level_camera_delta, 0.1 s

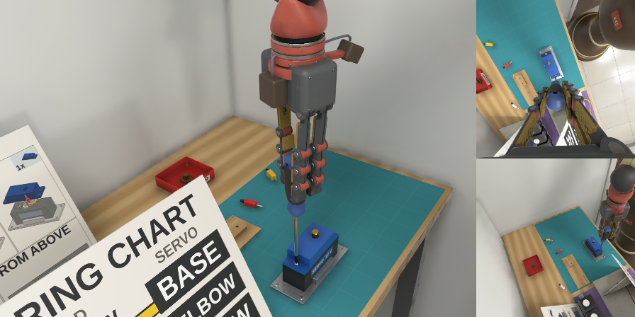R 61 393 544, 1 100 0, 51 0 -86, 31. Camera 613, -3 55 84, 100 5 0

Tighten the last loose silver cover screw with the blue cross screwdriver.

R501500500499442501491
